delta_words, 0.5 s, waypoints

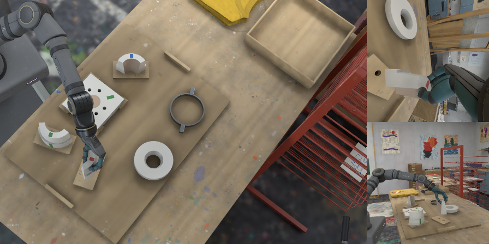R -105 1695 444, -35 79 -50, 82 0 -57, 16, tips 14 25 104, 17 55 105, 4 53 105. Base. Camera 1847, 11 94 33, 99 -12 0

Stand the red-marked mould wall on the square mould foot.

R left 4 up 32 away 37 tipaway 1 ccw 19 close 15t500524490i500483494m500492497 B500500500
